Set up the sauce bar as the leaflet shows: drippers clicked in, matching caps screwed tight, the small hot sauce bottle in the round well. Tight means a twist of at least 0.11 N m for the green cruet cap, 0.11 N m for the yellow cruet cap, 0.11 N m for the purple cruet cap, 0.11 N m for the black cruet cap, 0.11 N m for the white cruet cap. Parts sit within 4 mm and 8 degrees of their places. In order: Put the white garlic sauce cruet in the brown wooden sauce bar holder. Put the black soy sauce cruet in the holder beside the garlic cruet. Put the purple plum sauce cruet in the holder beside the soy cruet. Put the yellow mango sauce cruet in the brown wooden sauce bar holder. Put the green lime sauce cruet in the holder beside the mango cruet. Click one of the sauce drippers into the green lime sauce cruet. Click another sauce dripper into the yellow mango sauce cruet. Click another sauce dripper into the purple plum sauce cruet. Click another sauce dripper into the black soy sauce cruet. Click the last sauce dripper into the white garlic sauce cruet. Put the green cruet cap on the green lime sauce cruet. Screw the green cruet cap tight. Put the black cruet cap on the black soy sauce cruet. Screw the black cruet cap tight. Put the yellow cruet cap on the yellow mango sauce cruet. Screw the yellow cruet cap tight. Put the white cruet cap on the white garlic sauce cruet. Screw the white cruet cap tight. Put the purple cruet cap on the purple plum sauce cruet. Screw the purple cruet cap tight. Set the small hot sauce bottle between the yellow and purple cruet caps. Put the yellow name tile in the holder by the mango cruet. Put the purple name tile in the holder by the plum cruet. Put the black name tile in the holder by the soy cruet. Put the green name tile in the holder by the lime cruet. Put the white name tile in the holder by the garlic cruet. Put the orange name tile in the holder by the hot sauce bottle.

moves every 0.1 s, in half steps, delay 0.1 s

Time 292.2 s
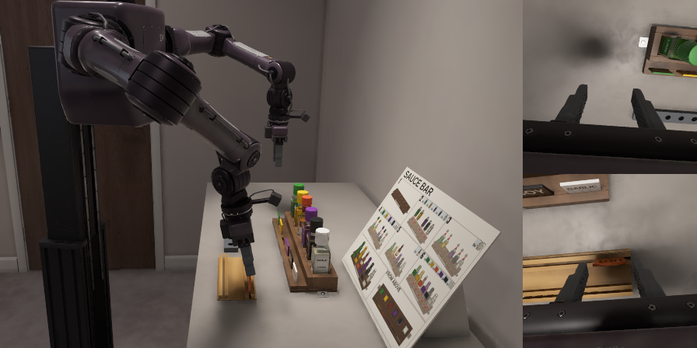C516 R497627489521598502508500400058e463519426 L516597619500600500508500400057e461501660

R497530500e510510513
R497522500
R500510500
hold
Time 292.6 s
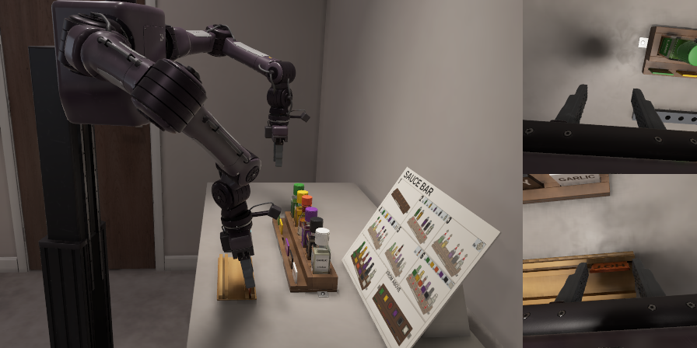C516 R497634489521598502508500400058e465522428 L516598619500600500508500400057e461501660

hold
R496498498500500500460
R496498498500500500460
R499500498500500500460
hold
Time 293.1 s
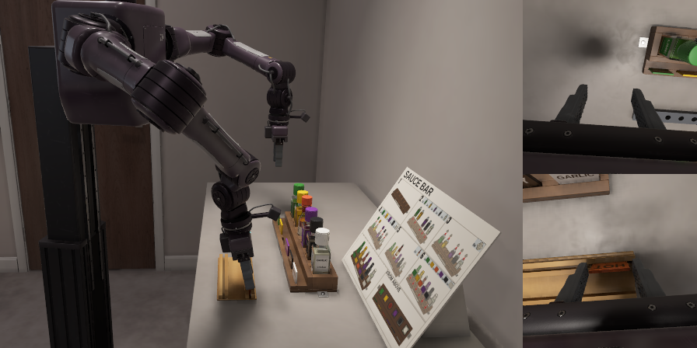C516 R497634489521598502508500400058e465522428 L516598619500600500508500400057e461501660

R497498500500500500460
R497498500500500500490
R499498498500500500490
R499500498500500500490
